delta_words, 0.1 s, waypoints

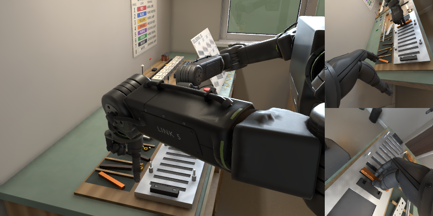R 84 467 818, 7 97 22, -29 23 -93, 8, tips 14 30 104, 20 50 106, 5 50 105, -8 36 47, -18 35 42. L -64 341 488, 0 100 0, 31 0 -95, 81, tips 13 11 103, 20 -89 104, 5 -90 105, -9 -33 56, -18 -33 50. Base. Camera 514, 0 41 91, 100 0 0

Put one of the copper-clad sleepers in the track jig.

R right 0 tipright 1 close 8t502511497i499493498m500497499r500499501l501499501 L right 0 tipaway 0t500500500i500500500m500500500r500500501l500500500 B500500500
